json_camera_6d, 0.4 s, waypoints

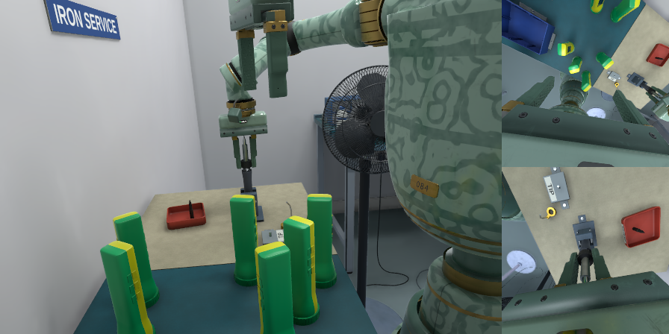R -12 -11 858, 8 95 31, -99 10 -5, 26. L 15 -112 473, 8 95 31, -29 -28 92, 110. Base. Camera 400, -7 -95 -31
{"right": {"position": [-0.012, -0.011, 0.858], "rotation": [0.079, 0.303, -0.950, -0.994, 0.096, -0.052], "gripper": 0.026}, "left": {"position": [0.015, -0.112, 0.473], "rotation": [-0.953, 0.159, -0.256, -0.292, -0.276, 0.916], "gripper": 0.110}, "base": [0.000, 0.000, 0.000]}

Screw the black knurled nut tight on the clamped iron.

{"right": {"position": [-0.012, -0.010, 0.858], "rotation": [-0.726, 0.264, -0.635, -0.684, -0.177, 0.708], "gripper": 0.000}, "left": {"position": [0.014, -0.112, 0.473], "rotation": [-0.953, 0.159, -0.256, -0.292, -0.276, 0.916], "gripper": 0.110}, "base": [0.000, 0.000, 0.000]}
